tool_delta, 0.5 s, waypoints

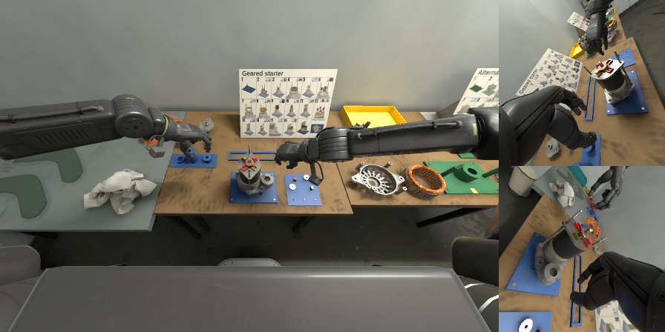R 116 460 313, 8 98 19, -88 -2 47, 9, tips 13 24 104, 13 54 105, 6 37 62, -8 34 55, -18 33 50. L -158 407 325, 1 100 0, -82 1 -57, 39, tips 13 -14 104, 20 -65 105, 5 -66 105, -8 -34 56, -18 -33 50. Base. Head 0 56. Camera 624, 0 83 56, 100 0 0

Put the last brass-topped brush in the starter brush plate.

R471376610501539442499t500500500i500500500m500500500r500500500l501500500 L500500500500500500499t500500500i500500500m500500500r500500499l501500500 B500500500 E500499
